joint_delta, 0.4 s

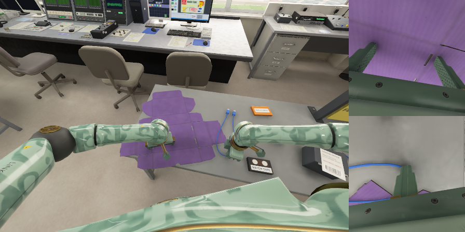R joints 45 69 -86 119 73 -75 19, 288 -324 16, -1 0 -100, -87 50 1, 0. L joints 67 10 -104 88 75 -85 114, 405 -1 17, 18 0 -98, 0 100 0, 110. Torso joints 377. Base. Head -11 53. Camera 124 -16 626, 59 -12 -80, -20 -98 0

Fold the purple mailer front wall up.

R501498500497500498501500 L498604485585471514511499 B500500500
